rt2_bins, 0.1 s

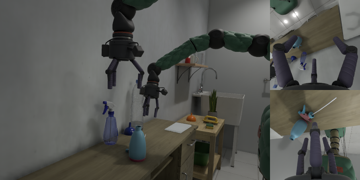R 668 -2 171, -7 31 -95, 17 -93 -32, 55. L 579 386 336, 0 0 -100, 0 100 0, 102. Camera 219 910 395, 51 -86 -10, -86 -51 4

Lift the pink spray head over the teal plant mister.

0 131 135 115 133 129 131 117 128 128 128 128 128 128 0
